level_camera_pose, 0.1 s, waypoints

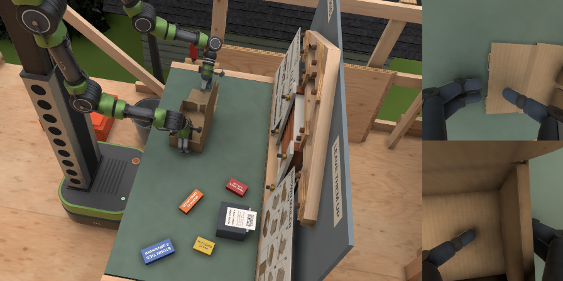R -6 1448 1049, 22 97 -12, -23 -7 -97, 49, tips 0 -33 128, 12 33 130, -12 33 130. L 61 1441 1385, -5 98 -17, -23 -18 -96, 30, tips 0 23 129, 12 -23 130, -12 -23 130. Base. Camera 1472, 5 80 60, 100 -6 0
R498862512522597488477493403049t500500500i500500500m500500500 L515860596495598483477482404030t500500500i500500500m500500500 B500500500

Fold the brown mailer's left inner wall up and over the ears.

R498864512521597486477491403048t500501502i500499500m500498500 L515862596496598483477482404031t500502499i500499500m500499500 B500500499
